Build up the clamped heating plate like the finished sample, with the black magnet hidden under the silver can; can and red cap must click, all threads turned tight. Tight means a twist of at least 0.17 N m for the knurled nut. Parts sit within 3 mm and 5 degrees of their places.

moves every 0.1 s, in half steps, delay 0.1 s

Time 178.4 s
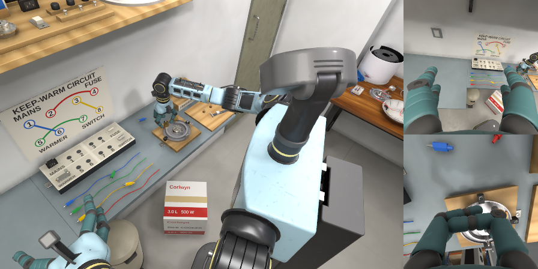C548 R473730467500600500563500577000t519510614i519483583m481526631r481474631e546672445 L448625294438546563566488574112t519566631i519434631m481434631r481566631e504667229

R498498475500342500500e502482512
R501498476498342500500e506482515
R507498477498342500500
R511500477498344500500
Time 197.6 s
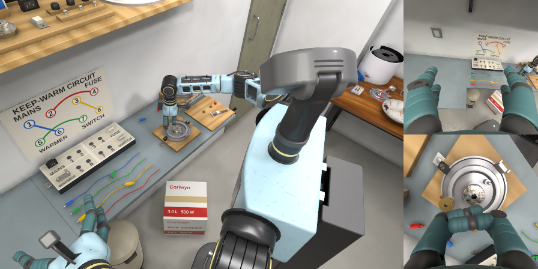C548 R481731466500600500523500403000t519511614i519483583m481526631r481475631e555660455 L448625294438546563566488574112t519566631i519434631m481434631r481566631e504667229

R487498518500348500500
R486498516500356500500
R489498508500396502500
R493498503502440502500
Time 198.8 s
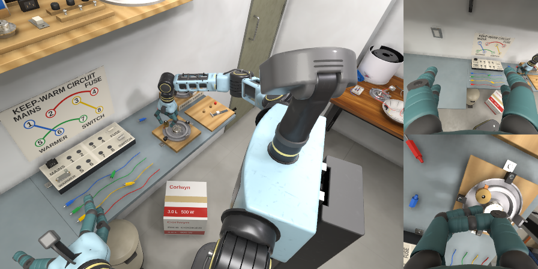C548 R478731469500600500594500466000t519511614i519483583m481525631r481475631e551659454 L448625294438546563566488574112t519566631i519434631m481434631r481566631e504667229

Rr500507499
Rm500492498r500507498
Rm500494499r500506499
Rm500494499r500506499
Rm500494499r500506499
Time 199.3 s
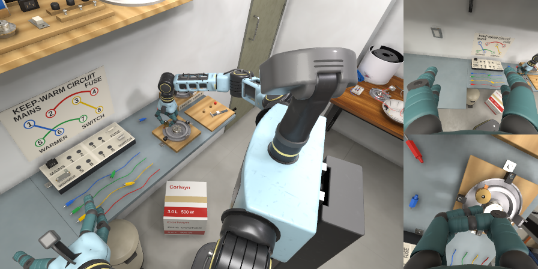C548 R478731469500600500594500466000t519511614i519483583m481519630r481481630e551659454 L448625294438546563566488574112t519566631i519434631m481434631r481566631e504667229

hold
Rm500494498
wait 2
R509500495500546500500
R515500492500592500500e514498504
R520500487500630500500
R519500483500644500500
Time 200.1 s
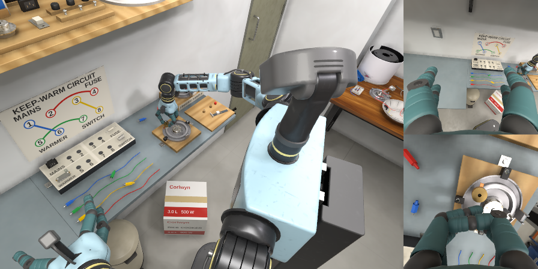C548 R479731468500600500580500441000t519511614i519483583m481518630r481482630e553659455 L448625294438546563566488574112t519566631i519434631m481434631r481566631e504667229

R515500478500650500500
R510498475500650500500
R506498475500652500500
R499500476500652500500
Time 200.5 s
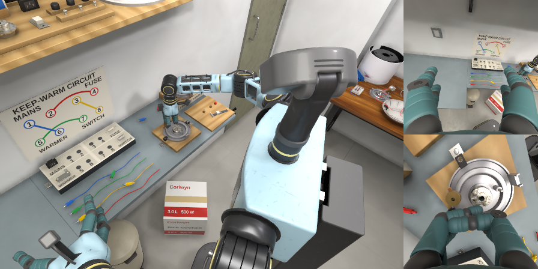C548 R481731465500600500512500401000t519511614i519483583m481518630r481482630e556661455 L448625294438546563566488574112t519566631i519434631m481434631r481566631e504667229

R496500475500652500500
R491500478500650500500e489512492
R486498482500650500500
R482498485500650500500
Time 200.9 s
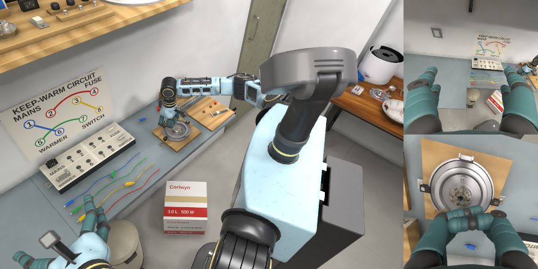C548 R480731461500600501434501425000t519511614i519483583m481518630r481482630e555663454 L448625293438546563566488574112t519566631i519434631m481434631r481566631e504667229

R479498489500652502500
R479498495500652502500
R480498499500652502500
R479500505500652500500
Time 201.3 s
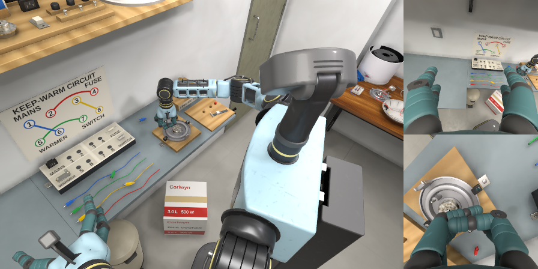C548 R476731460500600500400500498000t519511614i519483583m481518630r481482630e551666451 L448625293438546563566488574112t519566631i519434631m481434631r481566631e504667229

R480500509500652500500
R484500514500652500500
R488500516502650500500e480508485
R491498519502650500500e484506488
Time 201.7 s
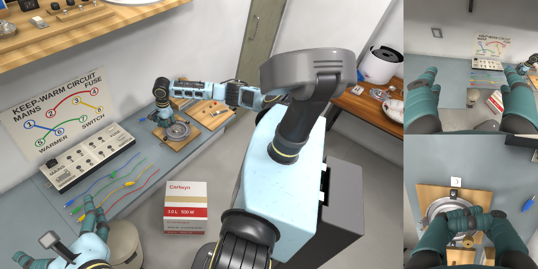C548 R473731461500600499432501573000t519511614i519483583m481518630r481482630e547669448 L448625293438546563566488574112t519566631i519434631m481434631r481566631e504667229

R495498521502650500500e486506488
R501498522502652500500e490508488
R507498523502652500500
R511498522502652500500
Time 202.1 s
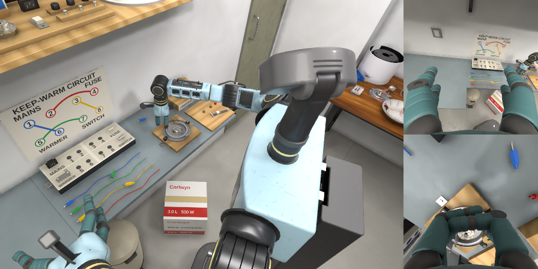C548 R472731465500600500508500600000t519511614i519483583m481518630r481482630e546670446 L448625294438546563566488574112t519566631i519434631m481434631r481566631e504667229

R516498518502650500500
R518498517502650500500
R522498513502650500500
R523500509500644500500e515516494
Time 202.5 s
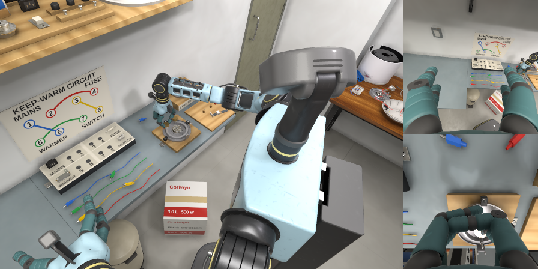C548 R473731468500600500579500561000t519511614i519483583m481518630r481482630e547672445 L448625294438546563566488574112t519566631i519434631m481434631r481566631e504667229

R520500505500606500500
hold
hold
hold
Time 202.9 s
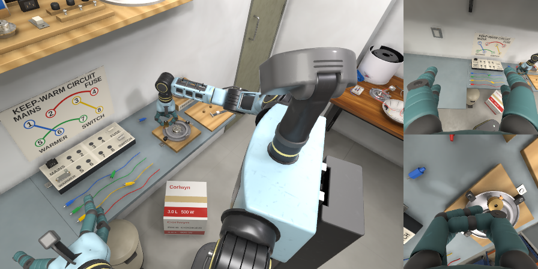C548 R476731469500600500599500510000t519511614i519483583m481517630r481482630e549674444 L448625293438546563566488574112t519566631i519434631m481434631r481566631e504667229

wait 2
Rm500504500r500496500
Rm500503499r500497499
Rr500497499
Rm500504500r500496500
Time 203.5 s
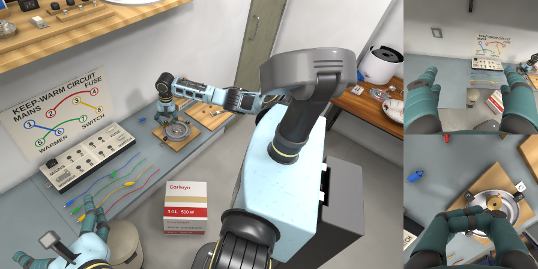C548 R476731469500600500600500509000t519511614i519483583m481520629r481479630e549674444 L448625293438546563566488574112t519566631i519434631m481434631r481566631e504667229

Rm500506501r500495501
Rm500505502r500496501
hold
hold
hold
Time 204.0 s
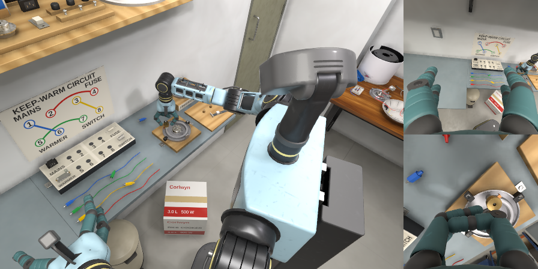C548 R476731469500600500600500509000t519511614i519483583m481525631r481475631e549674444 L448625293438546563566488574112t519566631i519434631m481434631r481566631e504667229

R494498497500454500500t500514489i500496501
R487498494500408500500
R483498491500372500500t500513490
R482498487500356502500i500496501
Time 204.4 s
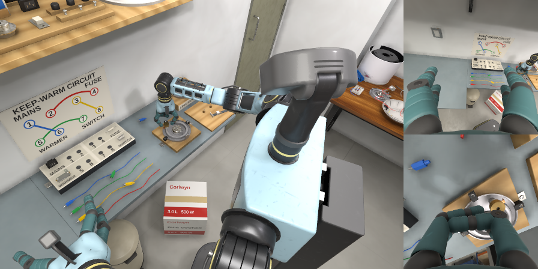C548 R474731469501600500589499545000t519512614i519483584m481526631r481475631e547672445 L448625294438546563566488574112t519566631i519434631m481434631r481566631e504667229

R484498484500352502500
R489498480500350502500
R493498479500350500500e497482510
R499498478500350500500
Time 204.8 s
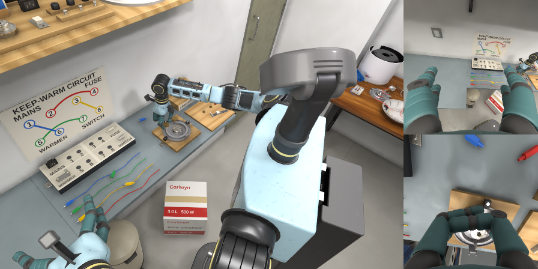C548 R472731466500600500528500596000t519512614i519483584m481526631r481475631e546670446 L448625293438546563566488574112t519566631i519434631m481434631r481566631e504667229

R503498476498350500500
R508498475498348500500
R513498478498348500500
R517498480500348500500
